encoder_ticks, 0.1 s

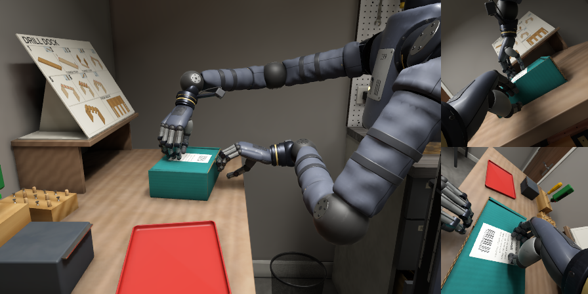R joints 77 22 -81 65 104 -59 -47, 623 -25 71, 2 2 -100, 16 99 2, 38, tips 8 21 123, 21 74 125, 4 74 125, -13 75 122, -27 76 109. L joints 28 13 -78 107 -51 -88 80, 489 -23 27, 70 6 -71, -71 -6 -71, 21, tips 15 -29 124, 21 -65 125, 4 -65 125, -12 -65 122, -27 -67 109. Torso joints 745. Base. Camera 333 835 339, 19 -94 -27, -98 -20 0
2922,2294,1127,2783,3227,1373,1515,38,8,21,123,21,74,125,4,74,125,-13,75,122,-27,76,109,2362,2190,1160,3263,1463,1045,2962,21,15,-29,124,21,-65,125,4,-65,125,-12,-65,122,-27,-67,109,745,0,0,2048

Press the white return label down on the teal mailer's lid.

2901,2338,1119,2870,3206,1399,1559,40,15,19,125,21,74,125,4,73,125,-13,74,122,-27,76,109,2363,2190,1161,3263,1464,1046,2961,21,15,-29,124,21,-64,125,4,-65,125,-12,-64,122,-27,-67,109,744,0,0,2048
